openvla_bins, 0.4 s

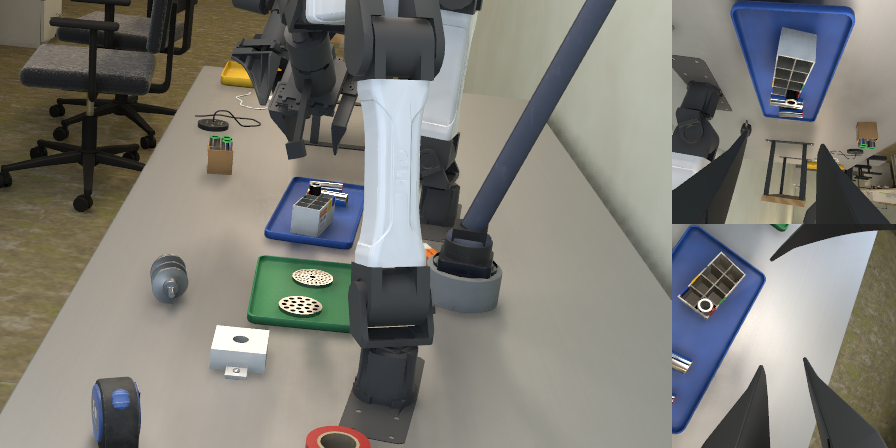R -94 -182 1649, -33 93 -17, -66 -36 -66, 34. L -32 -115 1554, 10 50 86, -95 -21 23, 62. Camera 565, 11 -94 -34

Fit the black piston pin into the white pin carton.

done
